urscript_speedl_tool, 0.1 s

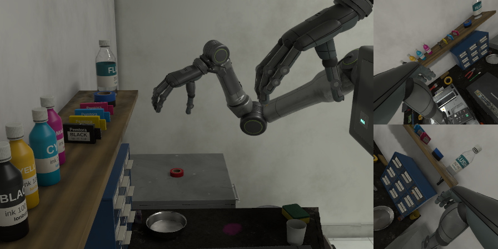R -48 407 1441, -26 96 8, -89 -20 -42, 100, tips 18 -4 148, 25 115 149, 5 114 149, -15 115 145, -33 114 127. L 207 187 758, 0 100 0, 100 0 -3, 114, tips 18 13 147, 25 -124 148, 5 -124 149, -15 -125 145, -33 -123 122. Camera 811, 0 31 95, 100 0 0

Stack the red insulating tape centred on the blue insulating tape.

speedl(in_tool([-0.145, -0.096, 0.176, 0.11, 0.02, 0.16]), a=5) # right
rq_move(31) # right
set_thumb([0.000, 0.000, 0.000]) # right
set_index([0.000, 0.000, 0.000]) # right
set_middle([0.000, 0.000, 0.000]) # right
set_ring([0.000, 0.000, 0.000]) # right
set_little([0.000, 0.000, 0.000]) # right
speedl(in_tool([0.000, 0.000, 0.000, 0.00, 0.00, 0.00]), a=5) # left
rq_move(0) # left
set_thumb([0.000, 0.000, 0.000]) # left
set_index([0.000, 0.000, 0.000]) # left
set_middle([0.000, 0.000, 0.000]) # left
set_ring([0.000, 0.000, 0.000]) # left
set_little([0.000, 0.000, 0.000]) # left
